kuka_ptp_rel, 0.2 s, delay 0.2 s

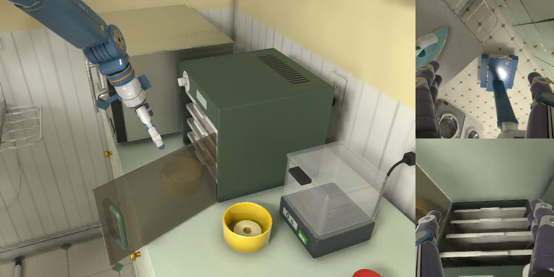R joints 150 7 102 -34 -36 -24, 593 -317 177, 24 -25 -94, 71 71 0, 126, tips 0 -76 145, 12 74 147, -12 74 147. L joints 161 0 87 0 -73 90, 546 225 325, 0 0 -100, 0 -100 0, 126, tips 0 75 145, 12 -74 147, -12 -74 147. Torso joints 752. Camera -63 -770 657, 76 35 -55, 41 -91 -1

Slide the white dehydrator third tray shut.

END
